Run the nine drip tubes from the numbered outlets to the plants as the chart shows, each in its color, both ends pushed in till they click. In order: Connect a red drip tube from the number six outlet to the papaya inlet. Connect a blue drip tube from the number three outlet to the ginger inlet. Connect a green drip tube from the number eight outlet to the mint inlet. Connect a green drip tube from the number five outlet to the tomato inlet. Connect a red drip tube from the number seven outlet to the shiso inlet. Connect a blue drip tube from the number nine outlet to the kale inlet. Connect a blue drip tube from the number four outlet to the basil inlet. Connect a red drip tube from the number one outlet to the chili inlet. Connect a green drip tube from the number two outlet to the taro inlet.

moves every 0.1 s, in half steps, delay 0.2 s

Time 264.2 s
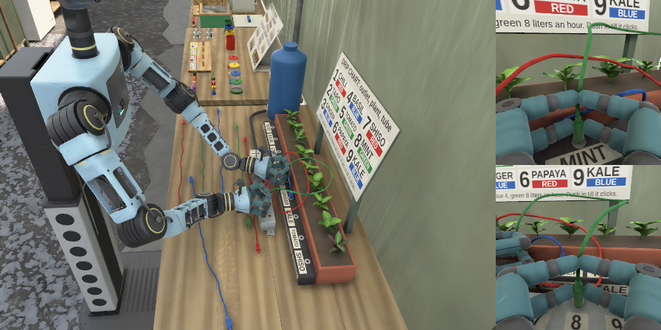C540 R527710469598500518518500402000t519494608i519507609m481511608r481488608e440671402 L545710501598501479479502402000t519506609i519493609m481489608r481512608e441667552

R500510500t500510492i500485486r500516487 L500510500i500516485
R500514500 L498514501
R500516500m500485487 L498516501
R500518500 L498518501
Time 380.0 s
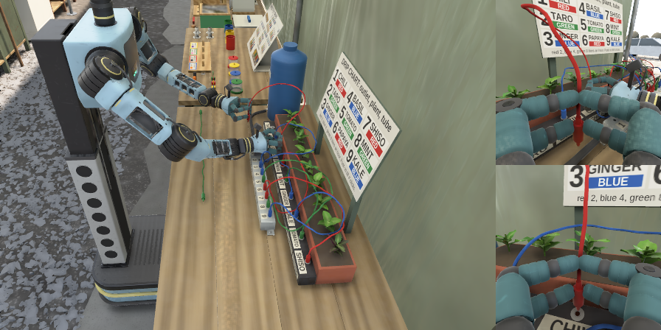C540 R541706546595500532532498405000t519495609i519507609m481512608r481489608e451663478 L510693574584499446446499416000t519507609i519494609m481489608r481512608e399674640

hold
R498502501
R497506503
R497508503
R496508501
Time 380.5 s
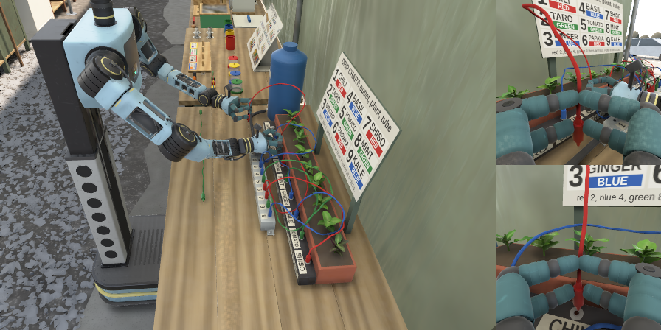C540 R541706546595500532532498405000t519495609i519507609m481512608r481489608e451664478 L510693574584499446446499416000t519507609i519494609m481489608r481512608e399674640

R498508501
R500510500
R500512500
R499512498
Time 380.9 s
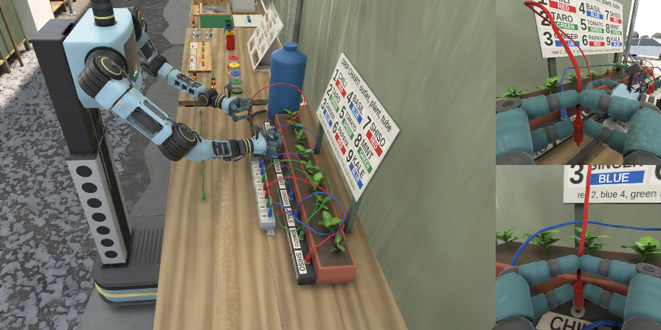C540 R541708547595500532532498405000t519495609i519507609m481512608r481489608e450664480 L510693574584499446446499416000t519507609i519494609m481489608r481512608e399674640

hold
R497506499
L499498498
hold
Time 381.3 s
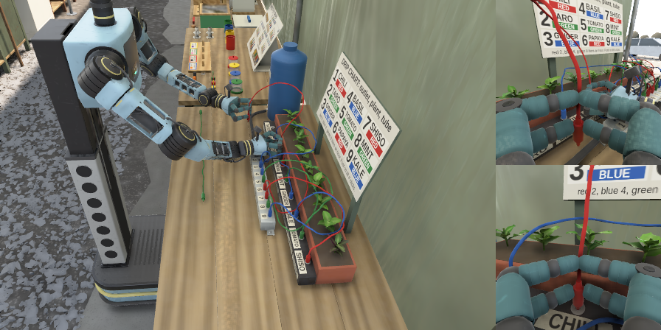C540 R542709547595500532532498405000t519495609i519507609m481512608r481489608e450664481 L510693574584499446446499416000t519507609i519494609m481489608r481512608e399674640

hold
hold
hold
hold
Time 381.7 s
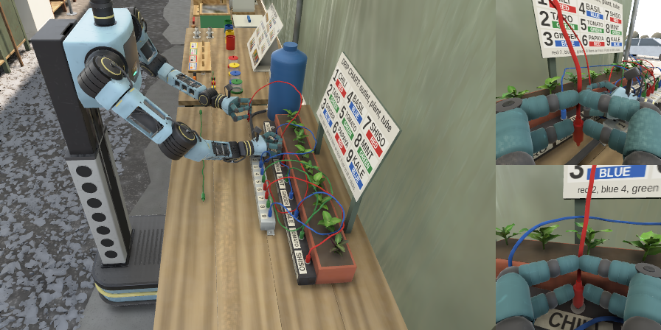C540 R542710547595500532532498405000t519495609i519507609m481512608r481489608e450665481 L510693574584499446446499416000t519507609i519494609m481489608r481512608e399674640

R497502499t500506495i500491493m500490494r500509494
R497504499t500509492i500486488m500485489r500514489
R497506499t500510491i500484486m500484487r500516487
R497508499
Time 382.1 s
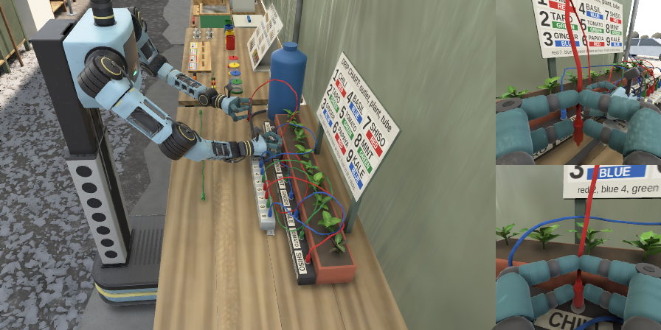C540 R542710547595500532532498405000t519495609i519507609m481511608r481489608e450665481 L510693574584499446446499416000t519507609i519494609m481489608r481512608e399674640

R497510499t500510491
R497514499
R497516499
R497518499
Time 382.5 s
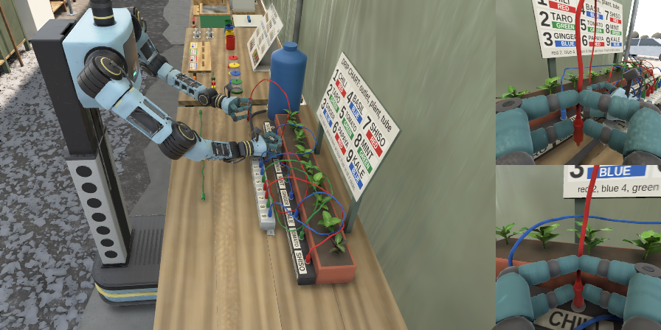C540 R542710547595500532532498405000t519495608i519506608m481511608r481489608e450665482 L510693574584499446446499416000t519507609i519494609m481489608r481512608e399674640

hold
R497510497
hold
hold
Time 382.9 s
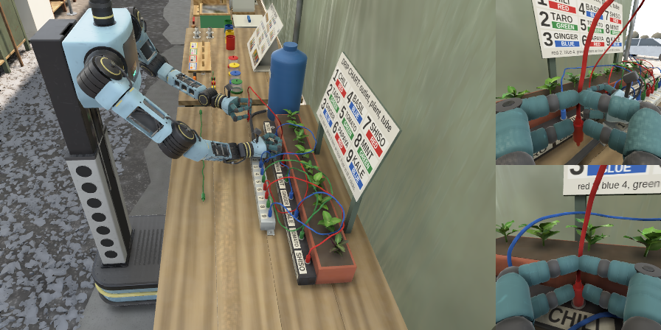C540 R541712547595500532532498405000t519495608i519506608m481511608r481489608e450665483 L510693574584499446446500416000t519507609i519494609m481489608r481512608e400674640

hold
hold
R497502497
R497496497
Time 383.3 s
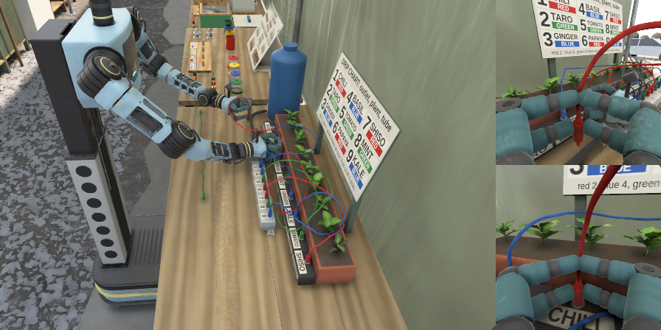C540 R541712547595500532532498405000t519495608i519506608m481511608r481489608e450665483 L510693574584499446446499416000t519507609i519494609m481489608r481512608e400674640

hold
R497496497
hold
hold
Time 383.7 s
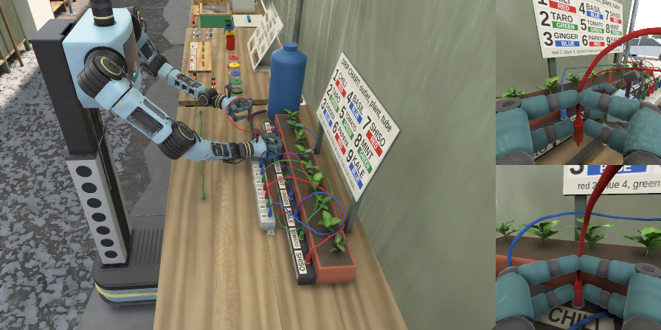C540 R541711547595501532532498405000t519495608i519506608m481511608r481489608e450665482 L510693574584499446446499416000t519507609i519494609m481489608r481512608e399674640

R497496499500500500500
hold
hold
hold
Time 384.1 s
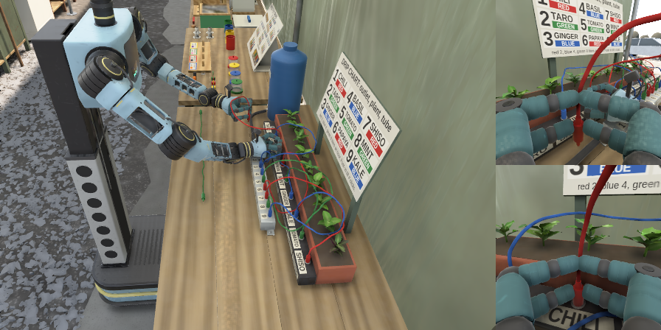C540 R541711547595500532532498405000t519495608i519506608m481511608r481489608e450665482 L510693574584499446446499416000t519507609i519494609m481489608r481512608e399674640

hold
hold
hold
hold
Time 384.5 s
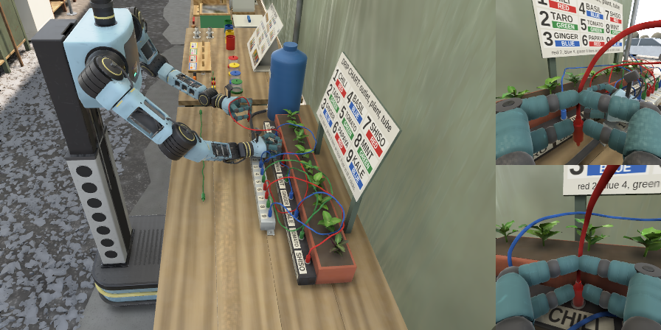C540 R541711547595500532532498405000t519495608i519506608m481511608r481489608e450665482 L510693574584499446446499416000t519507609i519494609m481489608r481512608e399674640

L499494498496500506500
L502490499490500514500
L506484500481500524500
L509480501476498533500
L511476502469498542500
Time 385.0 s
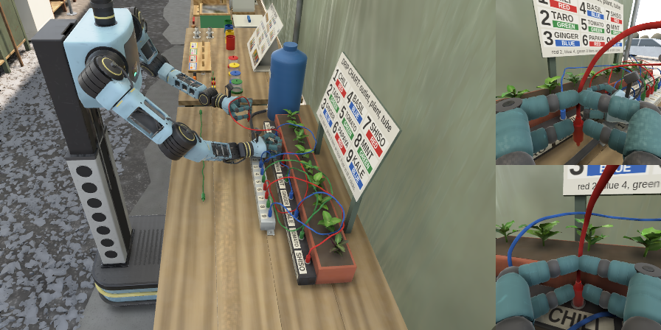C540 R541711547595500532532498405000t519495608i519506608m481511608r481489608e450665482 L510693574584501446446495416000t519507609i519494609m481489608r481512608e399674641

L513474501463498548500
L514472503460500552500
L513472501458500554500
L513472501458500554500e530484512
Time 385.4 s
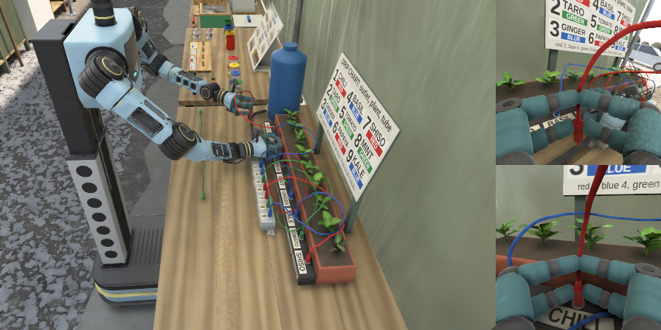C540 R541711547595500532532498405000t519495608i519506608m481511608r481489608e450665482 L513690574583510446451470418000t519507609i519494609m481489608r481512608e401673641

L513472499458500554500e532484511
L513474499460500552500e534482511
L511476500463502548500e533484509
L511480500467502542500e530486506
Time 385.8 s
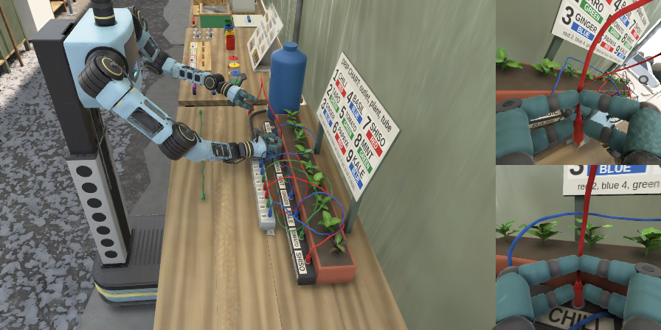C540 R541711547595500532532498405000t519495608i519506608m481511608r481489608e450665482 L515686574579521442464440429000t519507609i519494609m481489608r481512608e405671643

L506482500471502537500
L504486499476502528500
L502488499484500521500
L500494500490500512500
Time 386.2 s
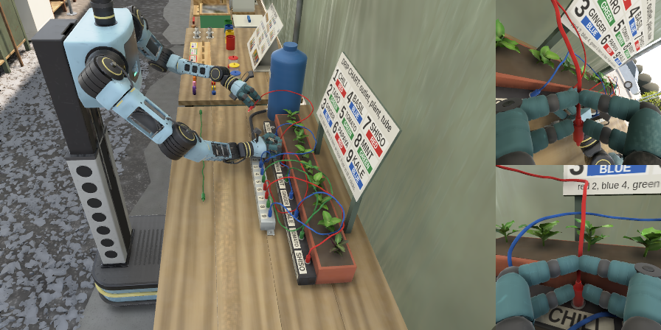C540 R541711547595500532532498405000t519495608i519506608m481511608r481489608e449665482 L517683575573528437479421442000t519507609i519494609m481489608r481512608e408669644

hold
hold
hold
hold
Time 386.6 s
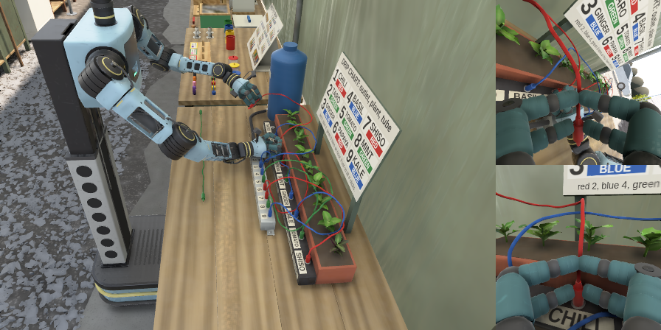C540 R541711547595500532532498405000t519495608i519506608m481511608r481489608e449665482 L517683575571529435485417447000t519507609i519494609m481489608r481512608e409669644

hold
hold
hold
hold
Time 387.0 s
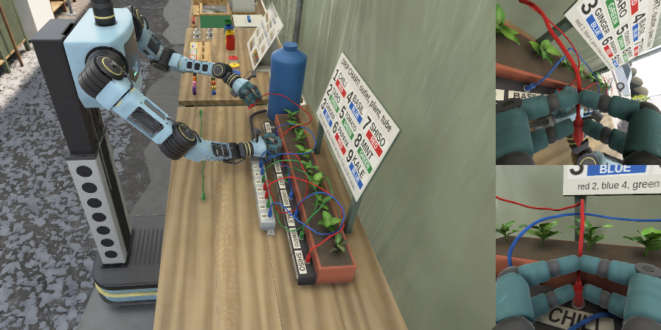C540 R541711547595500532532498405000t519495608i519506608m481511608r481489608e449665482 L517683575570529435485417447000t519507609i519494609m481489608r481512608e409669644

hold
hold
hold
hold
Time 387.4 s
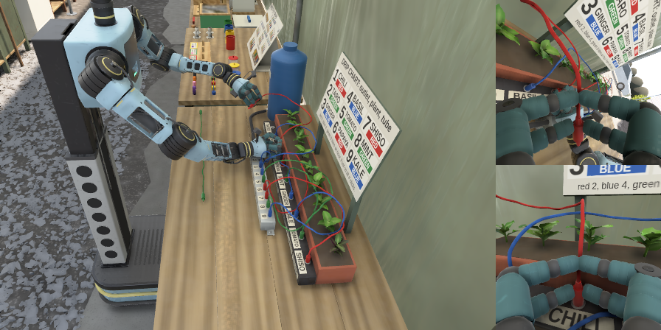C540 R541711547595500532532498405000t519495608i519506608m481511608r481489608e449665482 L517683575570529435485417447000t519507609i519494609m481489608r481512608e409669644

hold
hold
hold
hold
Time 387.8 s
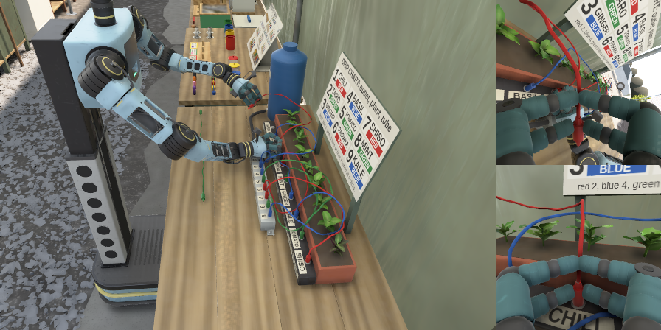C540 R541711547595500532532498405000t519495608i519506608m481511608r481489608e449665482 L517683575570529435485417447000t519507609i519494609m481489608r481512608e409669644

Rt500510492i500485487
Rt500504495i500491492m500490492r500510492
Rt500494499i500503498m500500498r500501498
Rt500490501i500511501m500506501r500494501
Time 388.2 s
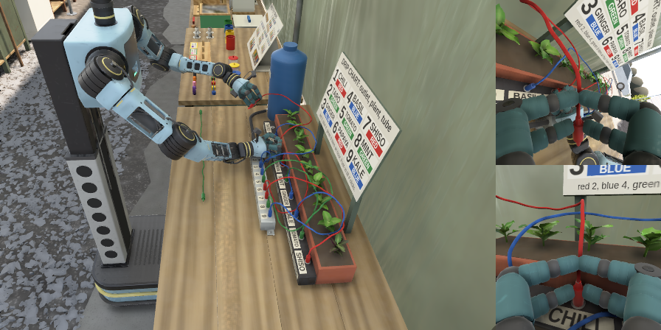C540 R541711547595500532532498405000t519495608i519506608m481511608r481489608e449665482 L517683575570529435485417447000t519507609i519494609m481489608r481512608e409669644

Rt500488502i500512502m500507501r500494501
Ri500510502m500506501r500494501
Rt500496500i500504500m500503500r500497500
Ri500501500r500499500 L499498498
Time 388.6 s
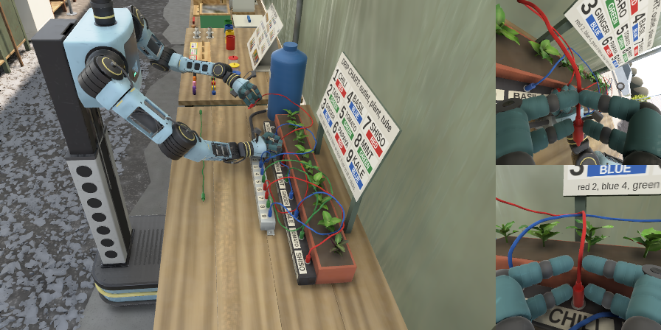C540 R541711547595500532532498405015t519484609i519515609m481516609r481484609e450665482 L517683575571529435485417447000t519507609i519494609m481489608r481512608e409669644

R495500498t500501500
R485496495
R475490490
R468474489
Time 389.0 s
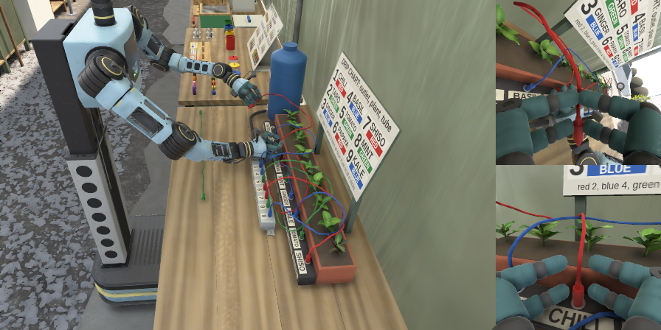C540 R541711547595500532532498405020t519482609i519518609m481518609r481482609e450665482 L517683575570529435485417447000t519507609i519494609m481489608r481512608e409669644

R468456489i500499500m500499500r500501500e501488446
R472446489t500502498i500497498m500497498r500503498
R476438488t500501500i500499500m500499500r500501500 L499500496
R473424485501502497500 L498504488501500497500
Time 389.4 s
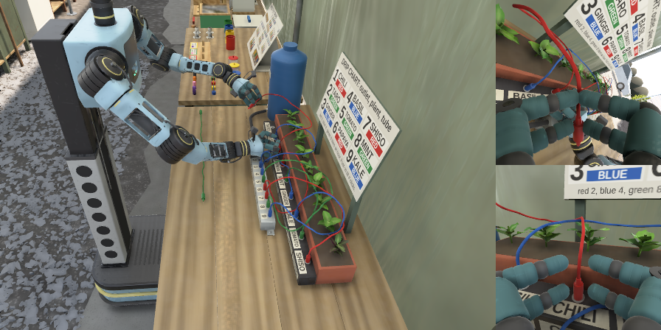C540 R537707545595501532532498405018t519483609i519517609m481518609r481483609e449664473 L517682575570529435485417447000t519507609i519494609m481489608r481512608e409669644

R468412478m500500501 L495510476507500491500
R463412469501504497500e495472429 L491516460519502476500
R460418462 L488520447531502458500
R457428454 L489528431540502447500
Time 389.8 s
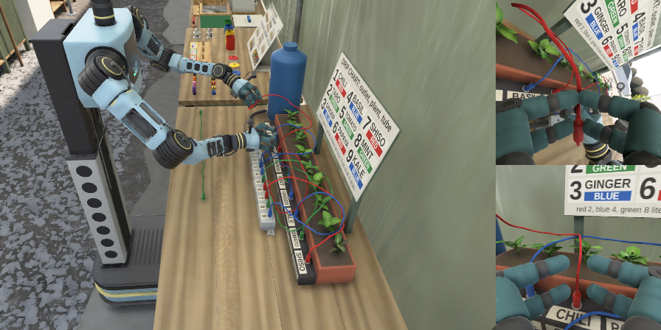C540 R534698543595501531531498405016t519484609i519516609m481517609r481483609e449662466 L517683573571529435484417446000t519507609i519494609m481489608r481512608e410670643

R455434449 L490536418543500439500
R452440441 L494546406544498436500
R447448434 L497554401544496436500
R442454426 L502560399547494437500
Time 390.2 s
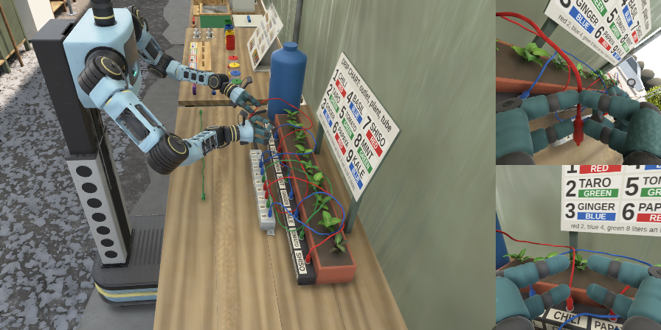C540 R526685536595501530530498405017t519484609i519517609m481517609r481483609e446656452 L516688563577521440463438431000t519507609i519494609m481489608r481512608e407677632

R439462418500498500500 L507560405547494437500
R440470416 L509558417546496442500
R443478417 L509552433542498448500
R447484422501498497500e448450436 L509546452535500461500
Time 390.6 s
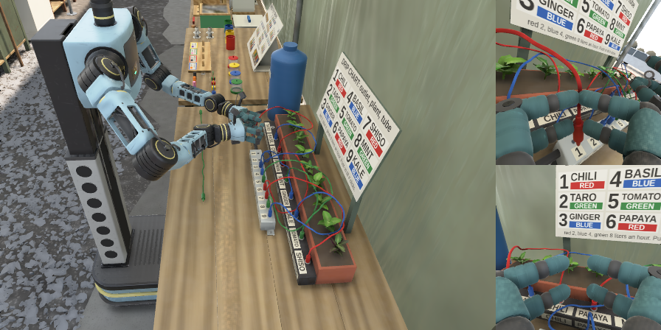C540 R518678524595501531531498405017t519484609i519517609m481517609r481483609e438650439 L518697548583507445449471419000t519507609i519494609m481489608r481512608e407682616

R450488429 L508538469524500474500
R458492439 L506528483
R465496453500498500500 L503520492506500493500
R478498470
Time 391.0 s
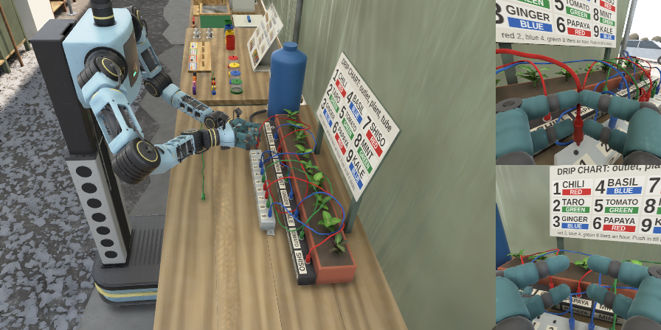C540 R511676513595501532532498405017t519484609i519517609m481517609r481483609e432644432 L519703540584500446446496416000t519507609i519494609m481489608r481512608e410682609

hold
L499502503
hold
hold
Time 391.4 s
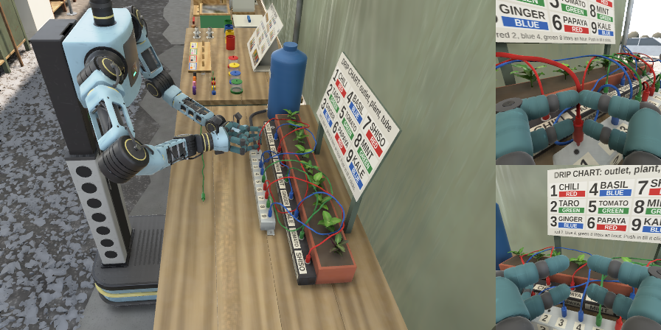C540 R507676507595501533533498405017t519484609i519517609m481517609r481483609e428640427 L520706539584499446446500416000t519507609i519494609m481489608r481512608e412682607

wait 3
R497500503 L497498503
hold
hold
L497498503
hold
hold
L497504503
L495508504
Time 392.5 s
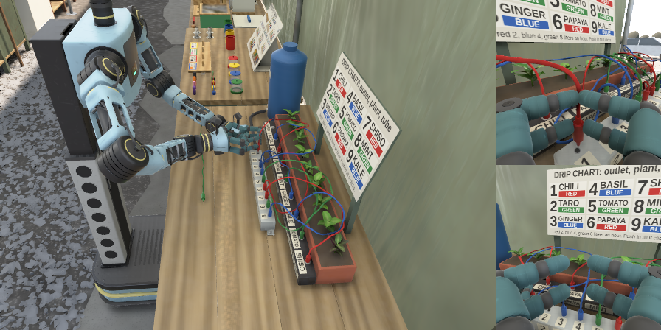C540 R506676507595501532532498405017t519484609i519517609m481517609r481483609e428640427 L520706540584499446446500416000t519507609i519494609m481489608r481512608e412682608

L496510506499500498500
L497508503
L499510503
L500510500
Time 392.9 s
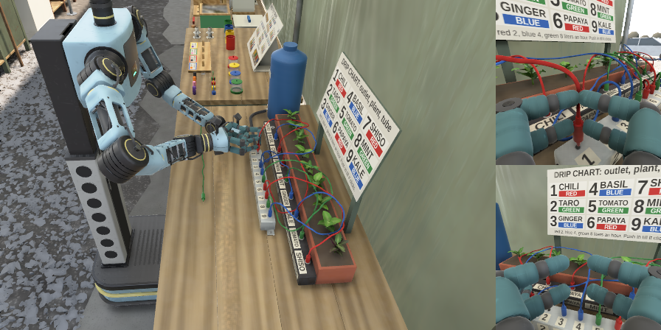C540 R506676507595501532532498405017t519484609i519517609m481517609r481483609e428640427 L520707540584498446446500416000t519507609i519494609m481489608r481512608e412682608

L500512500
L498512501
hold
hold
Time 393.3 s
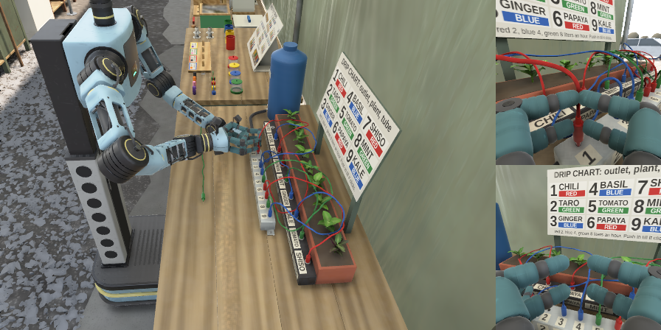C540 R506676507595501532532498405017t519484609i519517609m481517609r481483609e428640427 L520709540584498446446500416000t519507609i519494609m481489608r481512608e413681607

hold
hold
L499502503t500492494i500511491m500512492r500489492
L499504503t500489490i500515486m500516487r500484487
